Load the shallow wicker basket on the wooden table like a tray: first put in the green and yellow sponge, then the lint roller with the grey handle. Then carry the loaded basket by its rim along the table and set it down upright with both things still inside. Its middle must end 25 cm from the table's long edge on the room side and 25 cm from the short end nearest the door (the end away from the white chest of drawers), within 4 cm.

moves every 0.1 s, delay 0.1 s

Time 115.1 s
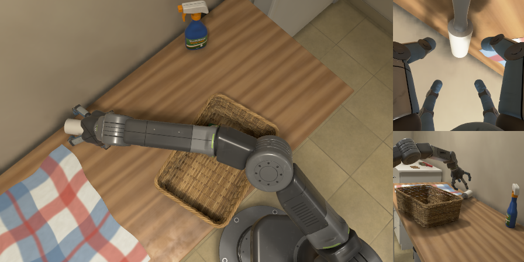C573 R423733326443577527435477428095t500444647i556500646m500555647r444500646e547674289

R482519506t500502500i498500500m500498500r502500500
R477526507t500507499i490500499m500490499r511500499
R476533508t500499500i502500500m500502500r498500500
R479535509
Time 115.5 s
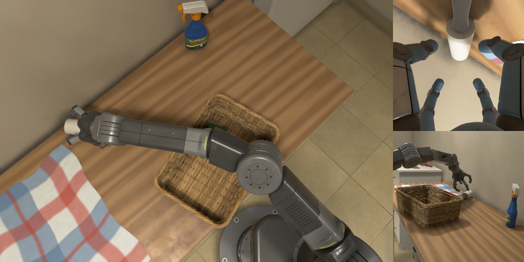C573 R418738327443577527435477428086t500448646i551500646m500550647r449500646e542681287

R487531509m500505500
R494525507
R498515505
hold
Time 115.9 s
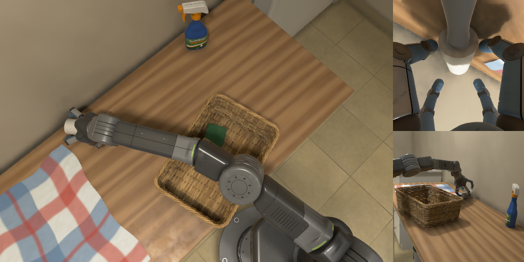C573 R412748330443577527435477428088t500448647i552500646m500552647r448500646e534694282

hold
hold
Rt500511500
Ri488500501
Rt500510500
